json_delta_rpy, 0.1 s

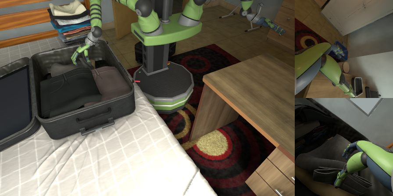R 15 -720 115, 0 -17 -99, 0 -99 17, 84, tips 15 -10 143, 23 92 143, 6 88 144. L 601 493 352, 99 -6 -11, -1 -90 43, 118, tips 15 27 141, 23 -110 144, 6 -110 144. Camera 1287 -835 935, -63 32 -71, 46 89 0

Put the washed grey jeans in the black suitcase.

{"right": {"position": {"x": 0.1, "y": 0.8, "z": 1.3}, "grip": 0.73}}
